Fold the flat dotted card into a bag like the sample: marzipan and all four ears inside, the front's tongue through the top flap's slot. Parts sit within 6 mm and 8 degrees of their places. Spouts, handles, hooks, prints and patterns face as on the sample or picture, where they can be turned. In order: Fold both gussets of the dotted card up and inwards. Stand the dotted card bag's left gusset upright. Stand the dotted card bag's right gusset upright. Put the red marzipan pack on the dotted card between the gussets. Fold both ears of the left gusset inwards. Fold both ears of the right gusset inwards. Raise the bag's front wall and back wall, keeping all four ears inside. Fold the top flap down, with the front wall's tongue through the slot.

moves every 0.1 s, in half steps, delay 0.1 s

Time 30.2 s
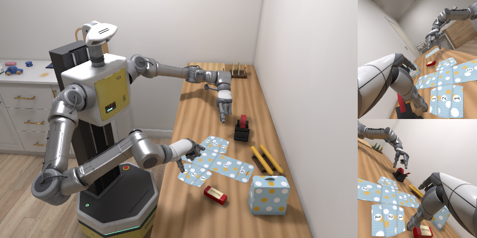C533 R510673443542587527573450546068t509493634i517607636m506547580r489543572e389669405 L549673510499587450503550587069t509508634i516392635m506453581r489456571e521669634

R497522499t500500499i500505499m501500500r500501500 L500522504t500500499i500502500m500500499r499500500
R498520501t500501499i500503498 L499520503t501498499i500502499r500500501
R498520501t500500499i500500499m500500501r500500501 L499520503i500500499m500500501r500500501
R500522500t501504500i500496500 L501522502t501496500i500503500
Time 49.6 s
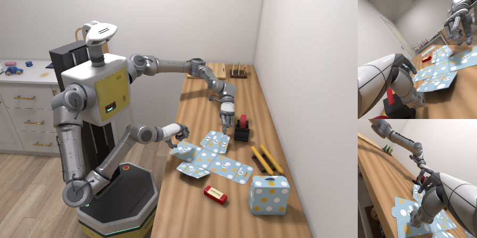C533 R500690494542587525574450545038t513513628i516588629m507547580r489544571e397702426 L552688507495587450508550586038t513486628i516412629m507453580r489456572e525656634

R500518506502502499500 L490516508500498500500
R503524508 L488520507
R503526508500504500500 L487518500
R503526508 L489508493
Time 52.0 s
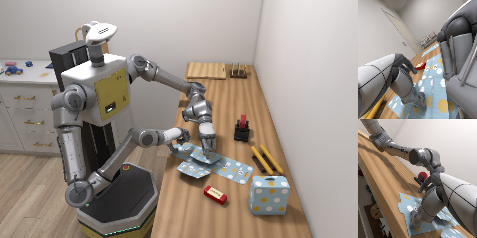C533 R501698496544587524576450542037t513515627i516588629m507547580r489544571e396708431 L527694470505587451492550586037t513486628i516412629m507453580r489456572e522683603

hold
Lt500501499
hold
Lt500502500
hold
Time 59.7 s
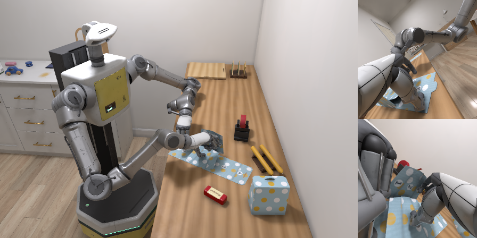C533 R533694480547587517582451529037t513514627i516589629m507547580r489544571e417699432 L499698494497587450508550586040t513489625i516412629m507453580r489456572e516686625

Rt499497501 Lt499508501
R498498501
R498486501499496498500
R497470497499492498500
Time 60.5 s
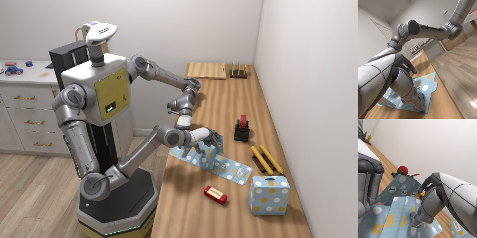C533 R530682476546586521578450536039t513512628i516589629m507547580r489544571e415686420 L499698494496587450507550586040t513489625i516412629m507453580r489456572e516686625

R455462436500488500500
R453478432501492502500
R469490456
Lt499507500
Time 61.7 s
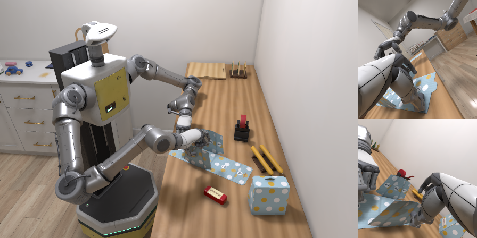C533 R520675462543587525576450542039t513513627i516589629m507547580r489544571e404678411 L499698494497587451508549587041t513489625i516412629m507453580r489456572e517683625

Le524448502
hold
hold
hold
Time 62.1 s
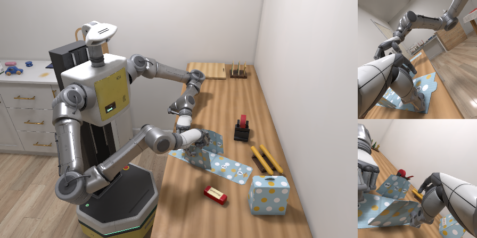C533 R520675462543587525576450542039t513513627i516589629m507547580r489544571e404678411 L499698494497587451508549587041t513489625i516412629m507453580r489456572e522673626

Rt500500501i500501501
Rt499496504i500506504
Rt498488506i500514506
Rt497483505i501515505
Rt497483501i501512501
Ri500509499
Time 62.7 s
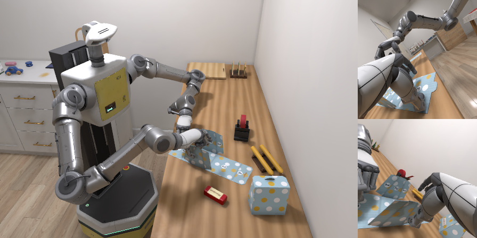C533 R520675462543587525576450542058t510501634i516604635m507547580r489544571e404678411 L499698494496587451508549587041t513489625i516412629m507453580r489456572e522673626

Rt499495499
hold
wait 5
R498496501 L498494501
R497494499500502500500t500503501i500496501 L498480501
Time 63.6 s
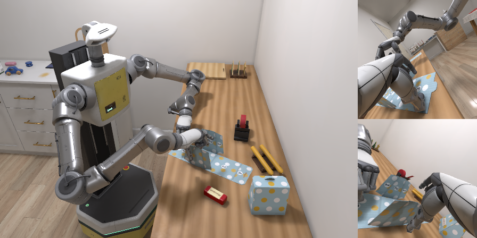C533 R520675462543587525576450542074t509490633i516613634m507547580r489544571e404678411 L499698494496587451508549587041t513489625i516412629m507453580r489456572e522673626

R496490495500506500500 L502456499498498501500e512472498
R493486492500508500500t500504501i500495501 L507434502498492501500t501496502e516458496
R493486492500508500500t500503501i500496501 L520422508500484500500t501492502e515454501
R493486492500508500500t500511502i500488502m500500498r500500498 L535418515500476500500
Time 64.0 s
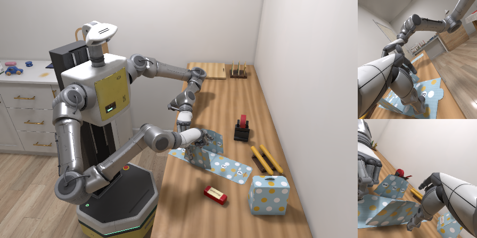C533 R520673461544587523577450539067t509494634i516607635m507547580r489544571e403678411 L501688494498587450504550587044t512493626i516412629m507453580r489456572e525665626

R495486493500508500500t500501500i500497500m500501500r500499500 L549418518501472502500t501496501
R495486493499508498500t500500499i500499499m500500501r500500501 L554422518500470504500
R495486491499510498500t500498499i500502499r500500501 L555440522500472513500
R493488492500510500500t500502499i500498499 L556462524501476521500t500501502i500498502
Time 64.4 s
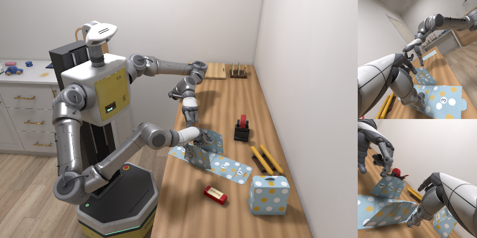C533 R519671459546586521579450535061t510497635i516601636m507547580r489543571e403678411 L510672497505587451487550586039t513487628i516412629m507453580r489456572e527658628

R493488492500508500500i500497500 L554484525502480527500t500502503i500498503
R495488491498508501500t501504500i500496500 L550498524503482531500
R497486491499506503500t501504500i500497500 L545504524503486531500
R497486491498506501500t501504500i500496500 L545506524501486532500t500501501i500499501
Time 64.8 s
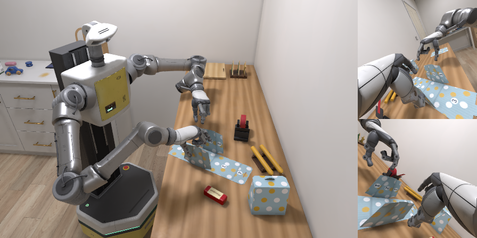C533 R518668457547587517582450529056t510501634i516598635m507547580r489543572e402677411 L523668503494588453462542583041t512489631i516409632m507453580r489456572e525650636

R496486489498504501500t501504500i500496500 L543508523502486533500t500502501i500498501
R497486486499502503500t501504500i500496500 L543508523504486533500i500498501
R500488483498500505500t501504500i500496500 L543506523503486531500i500499501
R503488480494498507500t501504500i500496500 L543508523501488532500t500501502i500499502
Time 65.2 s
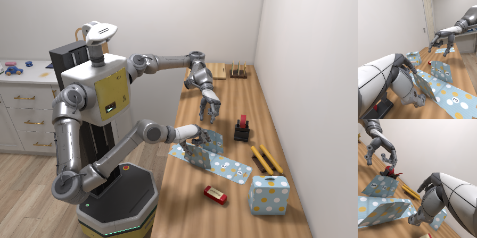C533 R518665454546588515583452528048t511506634i516593635m507547580r489543572e402674409 L532670508477585453445529578044t512491632i516407633m507453580r489456572e523645640

R509490473492490512500t501504500i500496500 L545508524501488532500t499502502i500498502e496472512
R513490467490482514500t501504500i500497500 L545508524501486532500
R517494466489476517500t501504500 L543508525504486533500
R520498467487472518500 L541508523503486531500
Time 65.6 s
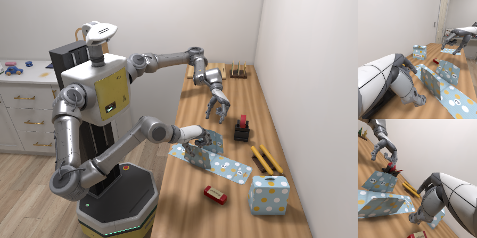C533 R520664448538592513584460536041t512510634i516588635m507547581r489543572e405666407 L540672512463579450434515573047t512493634i516405635m507453580r489456572e522641643

R522500468488470519500t500501500i500497500 L532506518503490525500
R523502470490468519500t500508499i501489499m500500498r500500498 L520504514502494516500
R522502468490468519500t500501500i500501500m500500499r500501500 L509500507500496506500
R522508466488470519500i500504500m500500501r500500501 L501498502
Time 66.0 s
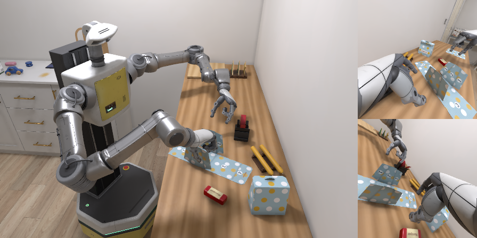C533 R525665440520597512577477560032t513516634i517581635m507547579r489543570e418652408 L548673516452571448427500568048t512493634i516405635m507453580r489456572e522639644

R525520459487470518500m500500501r500500501
R526536450488472515500t500499500
R522560445492482512500
R518574444495492504500
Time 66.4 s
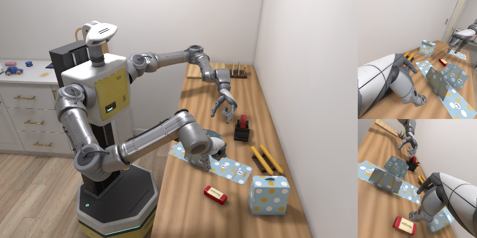C533 R530670432507599508565490575037t513514634i516587635m507547580r489543572e429647413 L548673516452571448426500568048t512493634i516405635m507453580r489456572e522639644

R510566453
R503544469
R499520485
R499506498498502501500
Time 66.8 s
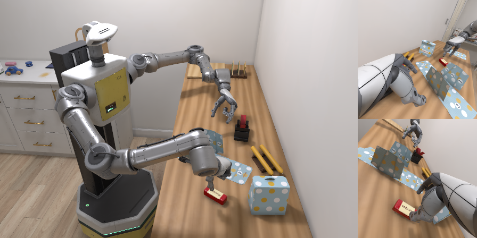C533 R533683422504600506562492578037t513514634i516587635m507547580r489544572e434650417 L548673516452571448426500568048t512493634i516405635m507453580r489456572e522639644

hold
R498498501
hold
R496510501
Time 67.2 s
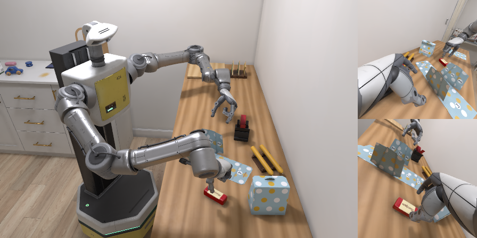C533 R533684422504600506563493577037t513514634i517587635m507547580r489544572e434651417 L548673516452571448426500568048t512493634i516405635m507453580r489456572e522639644

R496526501
R496540501
R496548501
R496546500
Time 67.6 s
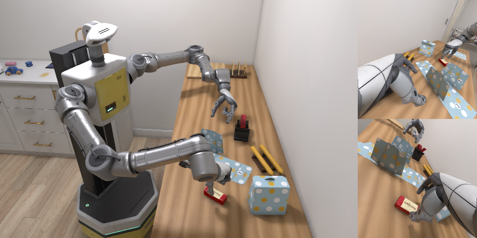C533 R533691422504600506563493577037t513514634i516587635m507547580r489544572e433655417 L548673516452571448426500568048t512493634i516405635m507453580r489456572e522639644

R496538500500502500500
R496524501
R496514501
R498506501
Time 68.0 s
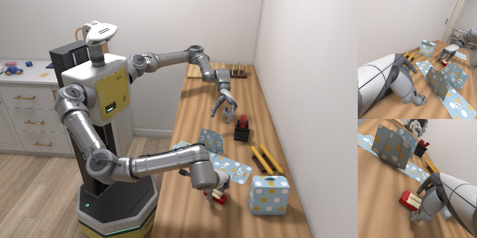C533 R533698422504600506564493577037t513514634i517587635m507547580r489544572e433658418 L548673516452571448426500568048t512493634i516405635m507453580r489456572e522639644

R498502501
hold
Rt500501500i500498500
Rt501504500i500495500
Rt501507500i500492500
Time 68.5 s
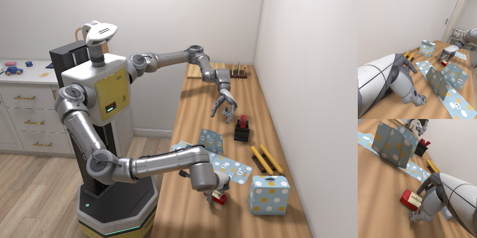C533 R533699422504600506564493577037t513514634i517587635m507547580r489544572e433659418 L548673516452571448426500568048t512493634i516405635m507453580r489456572e522639644

Rt502509500i500490500
Rt502509500i500489500
Rt501508500i500490500
Rt501504500i500496500
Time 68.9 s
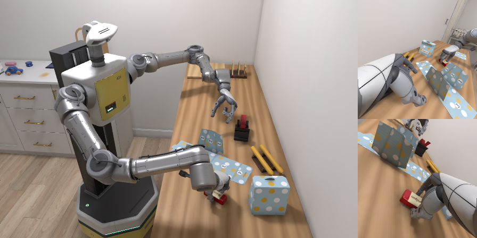C533 R533699422504600506564493577022t514523634i517576635m507547580r489544572e433659418 L548673516452571448426500568048t512493634i516405635m507453580r489456572e522639644

Rt499500500i500498499
Rt500504499i501494498m500500497r500500497
Rt500506499i501492498
Rt501508498i501491498m500500496r500500497
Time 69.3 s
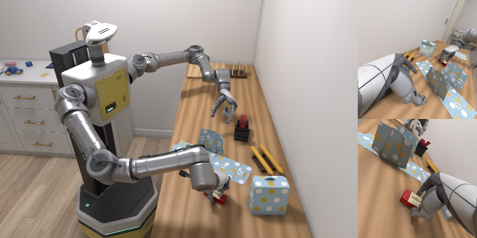C533 R533699422504600506564493577020t514524634i517573635m507547579r489544571e433659418 L548673516452571448426500568048t512493634i516405635m507453580r489456572e522639644

Rt500508499m500500497r500500497
Rt500508499m500500497r500500497
Rt500508499m500500497r500500497
Rt500508499m500500497r500501497
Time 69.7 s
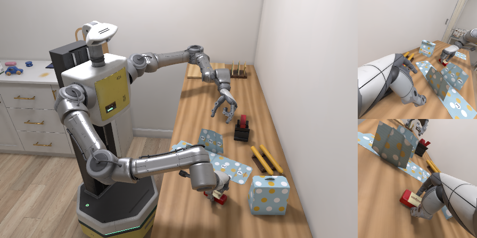C533 R533699422504600506564493577018t514525634i517572635m507547575r489544566e433659418 L548673516452571448426500568048t512493634i516405635m507453580r489456572e522639644

Rt500508498m500500497r500501497
hold
Rt500508498m500500497r500501497
hold
